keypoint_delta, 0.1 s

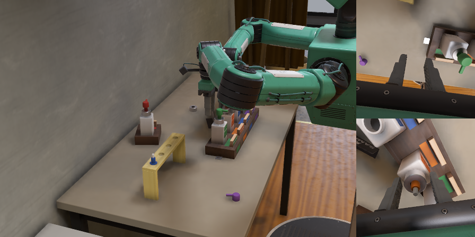R 171 733 1646, 0 100 0, 72 0 -69, 48. L 92 652 1452, 0 100 0, 37 0 93, 30. Base. Camera 867, -1 43 91, 100 3 0

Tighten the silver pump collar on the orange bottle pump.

R500500500483499471516499530 B500500500
